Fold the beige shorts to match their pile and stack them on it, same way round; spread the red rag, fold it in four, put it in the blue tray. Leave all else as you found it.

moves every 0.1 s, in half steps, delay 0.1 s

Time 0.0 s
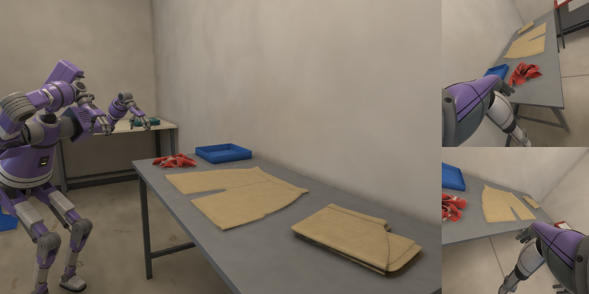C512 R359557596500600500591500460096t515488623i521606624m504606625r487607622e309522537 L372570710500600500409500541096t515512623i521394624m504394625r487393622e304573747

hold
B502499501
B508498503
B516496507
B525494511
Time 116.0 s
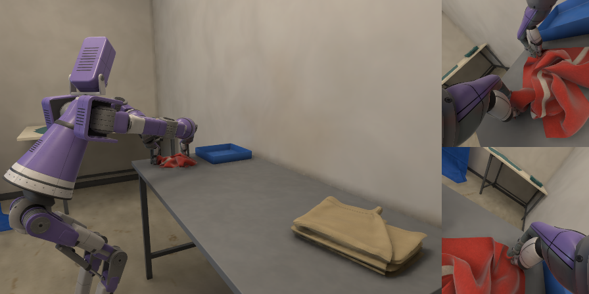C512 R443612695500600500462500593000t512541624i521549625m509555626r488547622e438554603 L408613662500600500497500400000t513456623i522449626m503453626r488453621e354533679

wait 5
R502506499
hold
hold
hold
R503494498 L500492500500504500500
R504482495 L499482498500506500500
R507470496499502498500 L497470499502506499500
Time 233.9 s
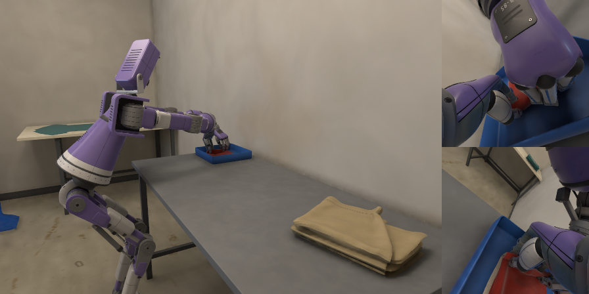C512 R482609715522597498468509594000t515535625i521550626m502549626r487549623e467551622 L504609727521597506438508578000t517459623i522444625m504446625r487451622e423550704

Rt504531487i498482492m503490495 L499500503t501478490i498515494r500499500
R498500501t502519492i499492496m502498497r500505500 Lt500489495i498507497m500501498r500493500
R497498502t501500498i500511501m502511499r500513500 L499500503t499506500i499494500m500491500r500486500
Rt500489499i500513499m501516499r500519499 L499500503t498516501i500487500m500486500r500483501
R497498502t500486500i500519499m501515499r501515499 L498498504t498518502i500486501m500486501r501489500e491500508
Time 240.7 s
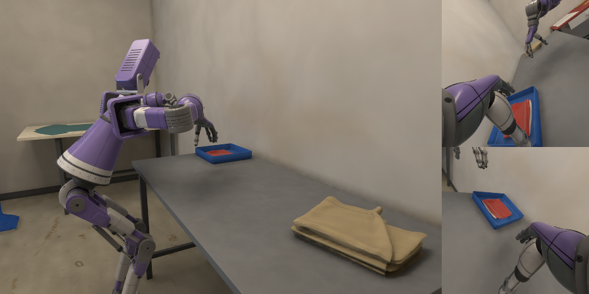C512 R481573614500600500559500580096t515488623i521606624m504606626r487606621e467532519 L449565710527596489426528561096t515512623i521394624m504394626r487394622e348538733

hold
hold
hold
hold
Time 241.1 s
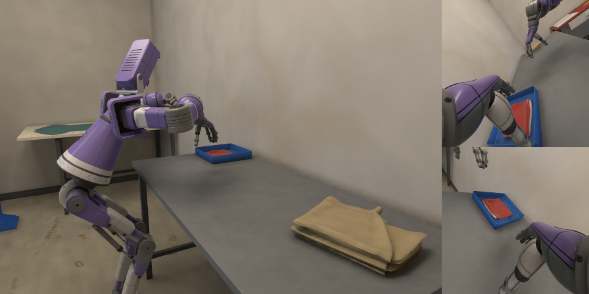C512 R481573614500600500559500580096t515488623i521606624m504606626r487606621e467532519 L449566710527596489426528561096t515512623i521394624m504394626r487394622e348538733

hold
hold
hold
hold
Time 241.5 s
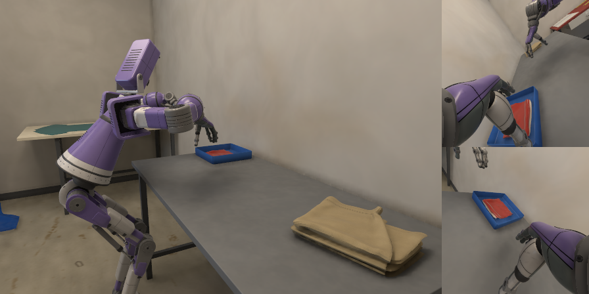C512 R481573614500600500559500580096t515488623i521606624m504606626r487606621e467532519 L449566710526596489426528561096t515512623i521394624m504394626r487394622e348538733

hold
hold
hold
hold
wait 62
done
